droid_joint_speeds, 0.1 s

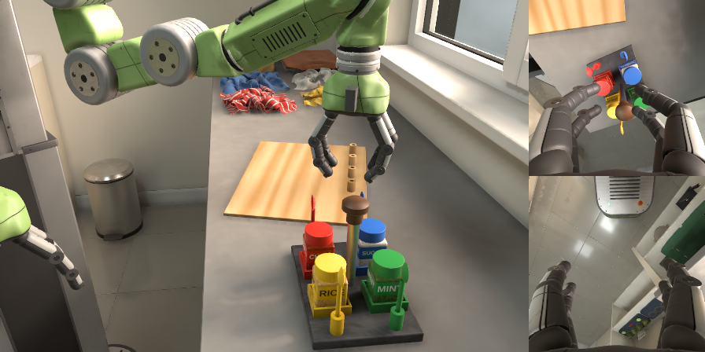R joints -23 -41 91 68 75 -165 8, 383 -68 137, 0 0 -100, 0 100 0, 126, tips 18 -74 147, 18 74 147, -18 74 147, -18 -74 147. L joints 26 7 87 21 64 -153 -111, 513 404 206, 0 0 -100, 87 50 0, 47, tips 19 32 147, 18 -31 147, -18 -31 147, -18 32 146. Torso joints 747. Base. Camera 900 -95 508, -68 57 -46, 65 76 -2

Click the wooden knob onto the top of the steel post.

[0.01, 0.02, -0.01, -0.01, 0.00, 0.00, -0.01, 0.00, 0.000, 0.000, 0.000, 0.000, 0.000, 0.000, 0.000, 0.000, 0.000, 0.000, 0.000, 0.000, 0.45, -0.45, 0.38, 0.13, 0.16, -0.19, -0.29, 0.61, 0.000, 0.000, 0.000, 0.000, 0.000, 0.000, 0.000, 0.000, 0.000, 0.000, 0.000, 0.000, 0.000, 0.000, 0.000, 0.00]
